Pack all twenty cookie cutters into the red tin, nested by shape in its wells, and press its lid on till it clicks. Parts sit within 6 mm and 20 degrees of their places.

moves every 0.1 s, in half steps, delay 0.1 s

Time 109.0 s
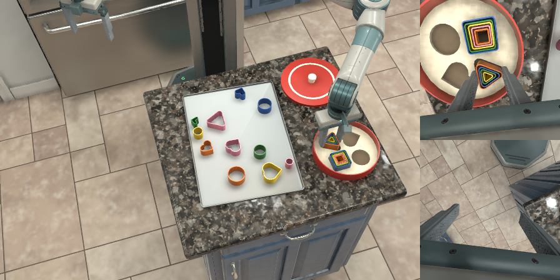C557 R378811561500600500594500467128e312757613 L578862475500600500404500474054e609782554

hold
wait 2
L497494503
L497492503
L497474503
L499446504
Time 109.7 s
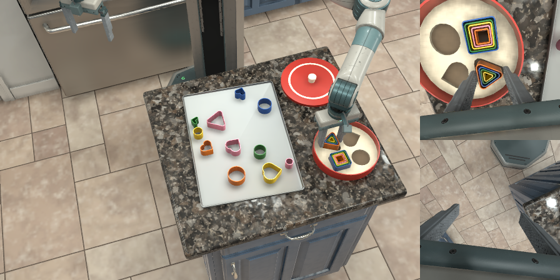C557 R378811561500600500594500467128e312757613 L578861475500600500404500474055e609782554

L492430506
L479432507500500500514
L456448513
L431462519500502500500
L407474527
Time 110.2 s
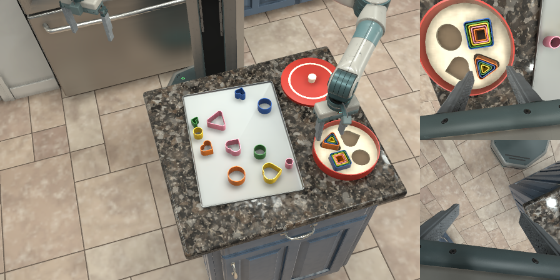C557 R378811561500600500594500467128e312757613 L575850476500600500404500474069e610780554

L387482533
L376490536500502500500
L369494537
L369496537e460508452
L369496537501502501500e455504448
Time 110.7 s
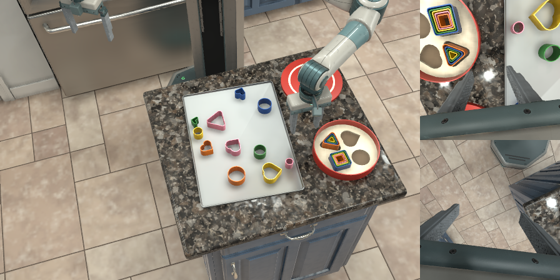C557 R378811561500600500594500467128e312757613 L553847482500600500403500475069e606781549

L369496537e448506444
L368498539501504501500
L368498539
L368498539
L368498539500502500500
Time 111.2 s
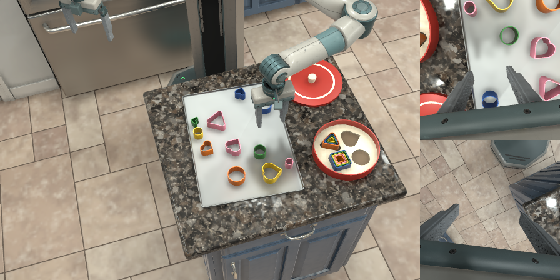C557 R378811561500600500594500467128e312757613 L526847489500600500403500477069e595782538

L369498537
L370504539500502500500
L369512537
L379524536501502501500
L393534533e413524457
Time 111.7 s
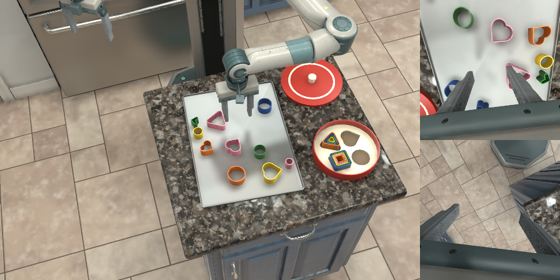C557 R378811561500600500594500467128e312757613 L499848496501600500403501477069e578786525

L417538525501502501500e432522470
L441536518499502501500
L466526512
L485514507
hold
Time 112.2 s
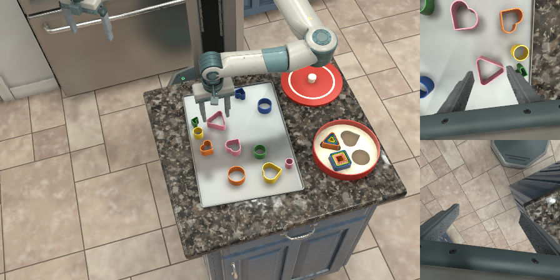C557 R378811561500600500594500467128e312757613 L482855500501600500402501479069e565790519

hold
hold
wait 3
L504500501
hold
hold
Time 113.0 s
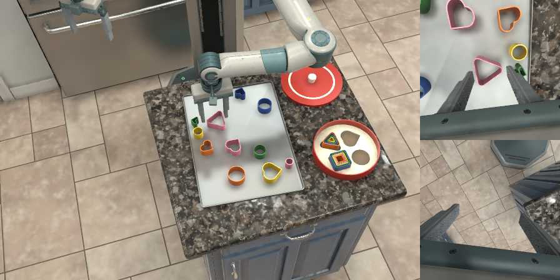C557 R378811561500600500594500467128e312757613 L481856501500600500402500479069e564791519

hold
hold
L500506503
L503516503
L503524503
L503526503
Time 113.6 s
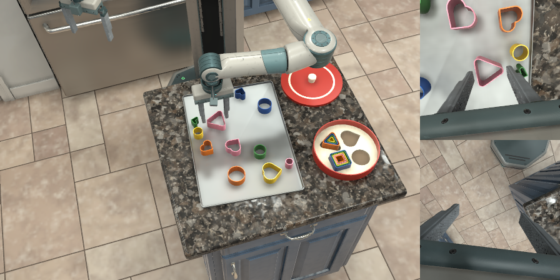C557 R378811561500600500594500467128e312757613 L482857501500600500402500479069e565791519

L501522501
L501516501
hold
hold
hold
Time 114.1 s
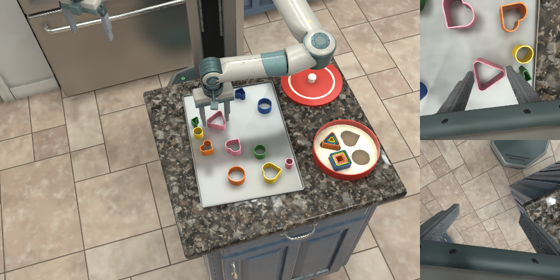C557 R378811561500600500594500467128e312757613 L482862501500600500402500479069e565794519

L500500503500500500490
hold
hold
hold
L500500500500500500494
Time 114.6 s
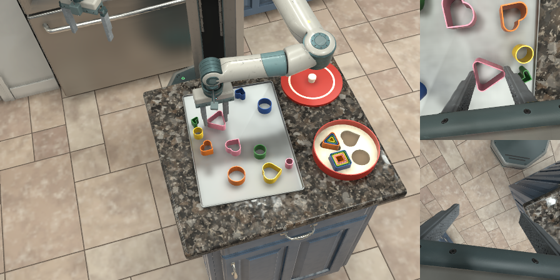C557 R378811561500600500594500467128e312757613 L482862501500600500402500479060e565794519

hold
L501496501
L501492501
L501470501
L500438503
L507422501
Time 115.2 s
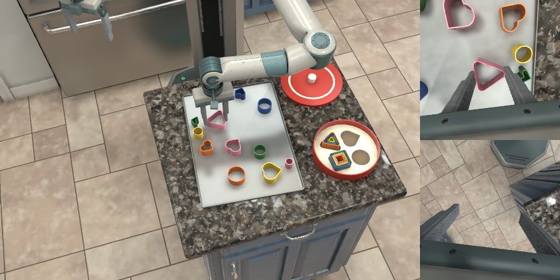C557 R378811561500600500594500467128e312757613 L482859500500600500402500479060e565793519

L518430498
L541448492
L565468485
L592480478500498500500
L611488472
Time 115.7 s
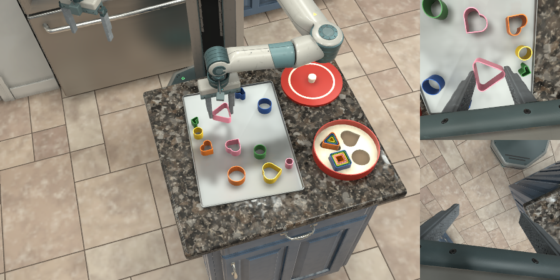C557 R378811561500600500594500467128e312757613 L489848499500600500402500479060e569787521

L624492470500498500500e587482551
L630494470
L631496469500498500500
L631498469499498499500
L631498469499496499500
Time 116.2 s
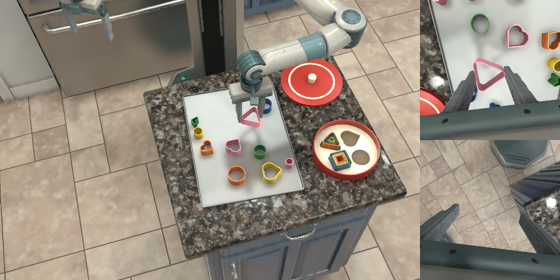C557 R378811561500600500594500467128e312757613 L514847492500600501403500478060e587784531

L631498469
L631498469
L631498469501498499500
L630498467
L630498467499498499500
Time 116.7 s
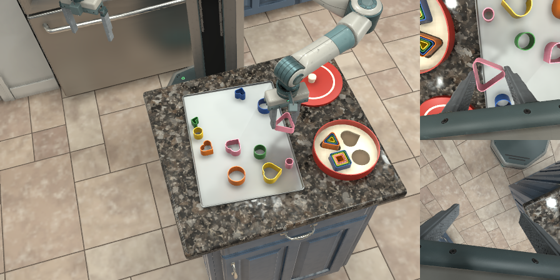C557 R378811561500600500594500467128e312757613 L542847485500600501403500476060e601782544

L630500467499498499500
L631502469499496499500
L623508471
L609512474
L586514480
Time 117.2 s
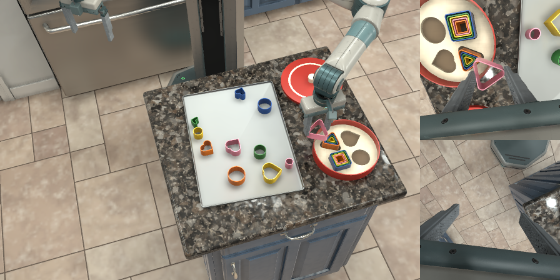C557 R378811561500600500594500467128e312757613 L568848478500600501403500474060e608780552

L561514486
L537510494
hold
L506500500499498499500
hold
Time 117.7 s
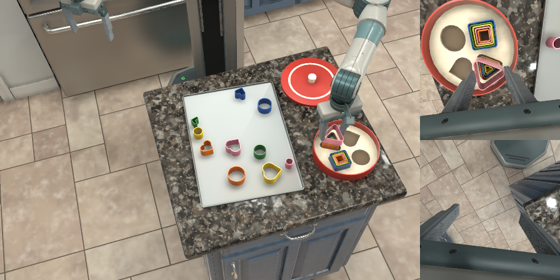C557 R378811561500600500594500467128e312757613 L578851475500600501403500474060e610781554

hold
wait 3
L496496504
hold
hold
hold
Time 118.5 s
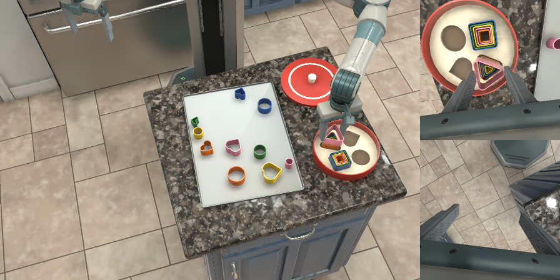C557 R378811561500600500594500467128e312757613 L578851475500600500404501473060e610781554

L497504503500502500500e497494494
L494514503
L497524503
L497530503
L499534501
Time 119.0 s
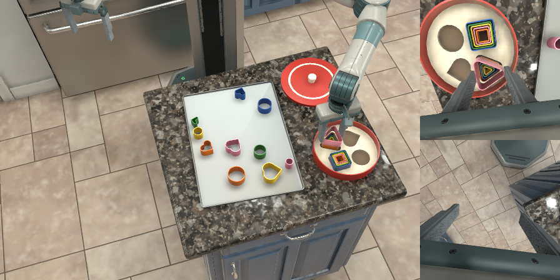C557 R378811561500600500594500467128e312757613 L578853475500600501403501474060e610780554

L499532504
L499526504
L499518501
L499510501
hold
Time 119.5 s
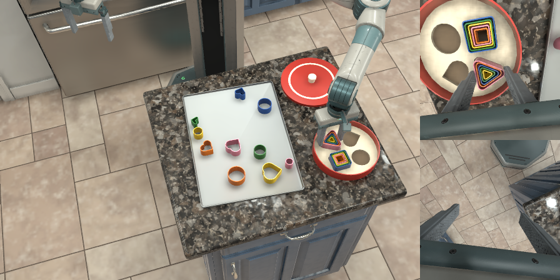C557 R378811561500600500594500467128e312757613 L578860475500600501403501474060e609782554

hold
L500500503500500500510
L500500503500500500506
hold
L497494503
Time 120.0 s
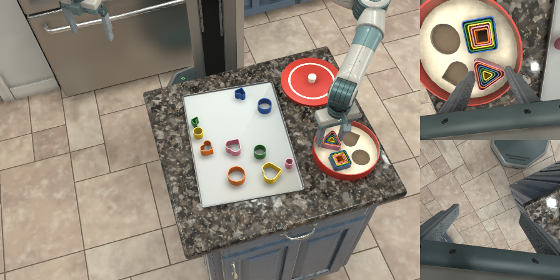C557 R378811561500600500594500467128e312757613 L578860475500600501403500474066e609782554

L497484503
L497460503
L497436503
L486432506500498500500
L469442509500496500469
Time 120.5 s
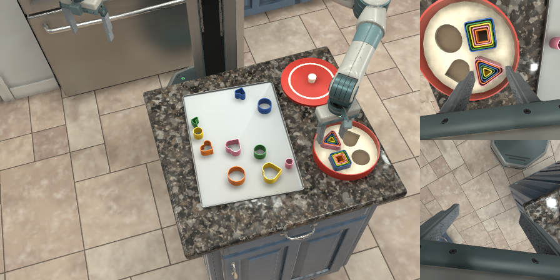C557 R378811561500600500594500467128e312757613 L577854475500600500403500474066e610781554

L442462516500494500500
L418474521500492500500
L393482527500490500500
L375488531500490500500
L363492534500490500500
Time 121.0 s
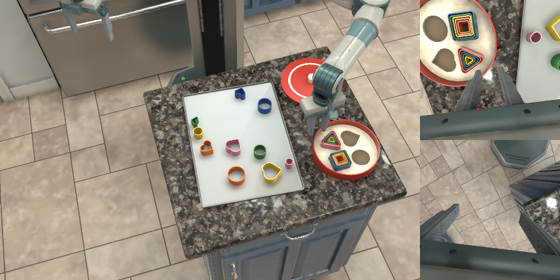C557 R378811561500600500594500467128e312757613 L563847479500600500405500469035e608780552

L359496536501490501500
L360496537501490501500e450510446
L360498537501490501500e447506443
L359498536500490500500
L359498536500490500500
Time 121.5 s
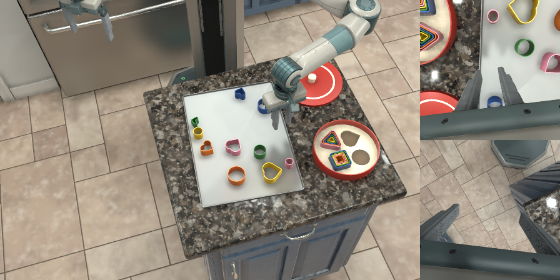C557 R378811561500600500594500467128e312757613 L534847485500600500407500462035e600782542

L360496534500490500500
L362498536501490501500
L362498536500490503500
L362498536500490503500
L359498536499490501500
